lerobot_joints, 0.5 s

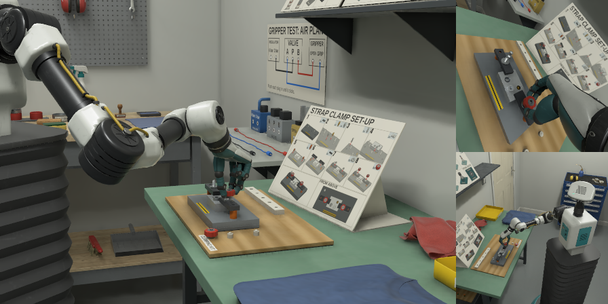R joints -12 50 117 35 -62 23, 412 -394 97, 0 0 -100, 100 0 0, 24, tips 14 28 124, 24 67 125, 6 67 125, -11 43 56, -22 42 51. Torso joints 437. Base. Camera -741 -1287 481, 78 60 -19, 61 -79 0
{"j1.pos": -11.8, "j2.pos": 50.3, "j3.pos": 117.4, "j4.pos": 35.2, "j5.pos": -61.6, "j6.pos": 23.5, "grip.pos": 25, "thumb_x.pos": 14.1, "thumb_y.pos": 27.8, "thumb_z.pos": 124.3, "index_x.pos": 23.5, "index_y.pos": 66.8, "index_z.pos": 125.0, "middle_x.pos": 6.2, "middle_y.pos": 66.7, "middle_z.pos": 124.6, "ring_x.pos": -10.6, "ring_y.pos": 42.8, "ring_z.pos": 55.7, "little_x.pos": -22.1, "little_y.pos": 41.8, "little_z.pos": 51.0, "t1.pos": 436.8, "forward.pos": 0.0, "left.pos": 0.0, "turn_left.pos": 0.0}

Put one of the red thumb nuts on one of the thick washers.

{"j1.pos": 5.1, "j2.pos": 16.5, "j3.pos": 109.4, "j4.pos": -15.9, "j5.pos": -95.7, "j6.pos": 58.1, "grip.pos": 9, "thumb_x.pos": 15.9, "thumb_y.pos": 37.8, "thumb_z.pos": 122.2, "index_x.pos": 22.4, "index_y.pos": 60.9, "index_z.pos": 124.0, "middle_x.pos": 6.0, "middle_y.pos": 61.6, "middle_z.pos": 122.9, "ring_x.pos": -10.8, "ring_y.pos": 43.1, "ring_z.pos": 55.3, "little_x.pos": -21.4, "little_y.pos": 41.0, "little_z.pos": 51.2, "t1.pos": 436.8, "forward.pos": -0.1, "left.pos": 0.0, "turn_left.pos": 0.0}
